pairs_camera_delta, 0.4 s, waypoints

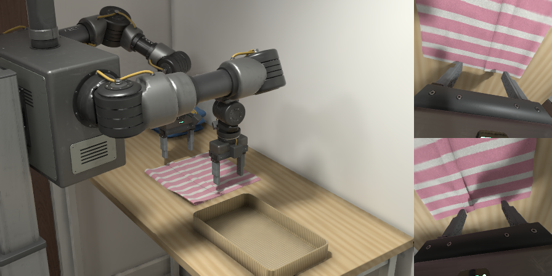R 64 112 1762, 1 91 41, 80 -26 55, 79. L -95 40 1916, 0 91 41, -80 24 -55, 88. Base. Camera 867, 0 -91 -41

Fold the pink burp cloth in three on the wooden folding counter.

R: position x=-32 y=+12 z=-17 rotation rx=-0.4 ry=-0.2 rz=+0.4 grip=+21 | L: position x=-9 y=+10 z=-7 rotation rx=-0.2 ry=-0.1 rz=+0.2 grip=+11 | base forward=+0 left=+0 turn_left=+0.0
